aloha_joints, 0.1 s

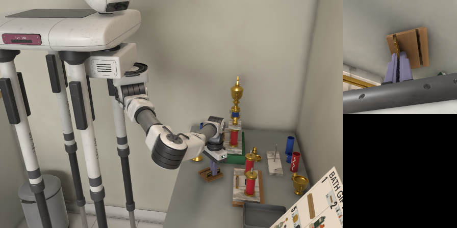R joints 60 84 -111 134 -109 79 -144, 559 41 33, 0 0 -100, -65 76 0, 3. Torso joints 666. Base. Camera 625 -1096 856, -19 88 -44, 98 20 -3
[1.054, 1.460, -1.943, 2.335, -1.911, 1.384, -2.521, 0.02, 0.666, 0.000, 0.000, 0.000]

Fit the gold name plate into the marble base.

[1.057, 1.485, -1.899, 2.352, -1.864, 1.402, -2.504, 0.00, 0.666, 0.000, 0.000, 0.000]
